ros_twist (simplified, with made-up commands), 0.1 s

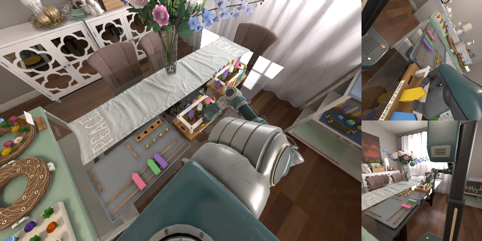R 246 -428 99, 30 1 -95, 7 100 4, 17, tips 16 25 124, 15 69 125, 6 45 62, -10 43 56, -22 42 51. Base. Head -46 60. Camera 96 -53 755, 35 -35 -87, -72 -69 0

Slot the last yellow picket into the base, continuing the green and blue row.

twist: {linear: {x: 0.000, y: 0.000, z: 0.000}, angular: {x: 0.02, y: 0.11, z: 0.01}}
gripper: {position: 0.003}
thumb: {thumb_x: 0.000, thumb_y: -0.060, thumb_z: 0.010}
index: {index_x: 0.000, index_y: 0.050, index_z: 0.010}
middle: {middle_x: 0.000, middle_y: 0.000, middle_z: 0.000}
ring: {ring_x: 0.000, ring_y: 0.000, ring_z: 0.000}
little: {little_x: 0.000, little_y: 0.000, little_z: 0.000}
cmd_vel: {linear: {x: 0.000, y: 0.000}, angular: {z: 0.00}}
head: {pan: 0.00, tilt: 0.00}
